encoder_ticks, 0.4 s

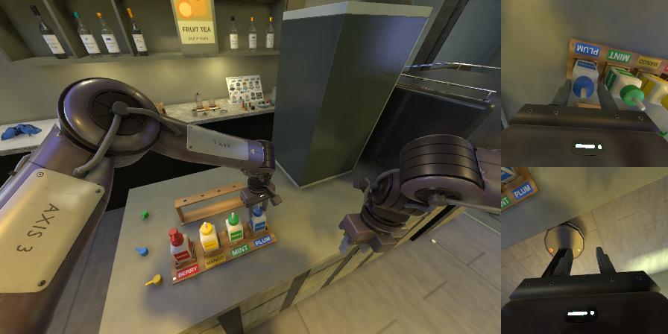R joints 142 66 -128 136 -84 21 -30, 340 -263 222, 0 0 -100, 8 -100 0, 44. L joints 118 -6 -135 79 -46 36 -153, 522 -27 132, 0 0 -100, -48 88 0, 50. Torso joints 823. Base. Camera 142 -3 646, 78 0 -63, 0 -100 0
3660,2803,596,3600,1092,2283,1703,44,3393,1974,512,2951,1526,2453,310,50,823,0,0,2048

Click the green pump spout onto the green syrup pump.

3660,2803,596,3601,1093,2283,1704,44,3434,1999,547,2962,1475,2482,389,50,824,0,0,2048
